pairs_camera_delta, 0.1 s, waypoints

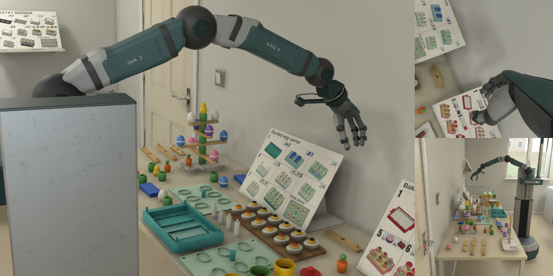R 404 15 1292, 21 98 2, 71 -17 68, 44, tips 15 17 124, 21 76 125, 4 76 125. Base. Camera 745, 3 -96 -27

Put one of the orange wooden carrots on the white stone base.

position x=-1 y=+27 z=+8 rotation rx=-0.2 ry=+0.0 rz=+0.2 grip=+1 thumb thumb_x=+0 thumb_y=+1 thumb_z=+0 index index_x=+0 index_y=+0 index_z=+0 middle middle_x=+0 middle_y=+0 middle_z=+0 | base forward=+0 left=+0 turn_left=+0.1
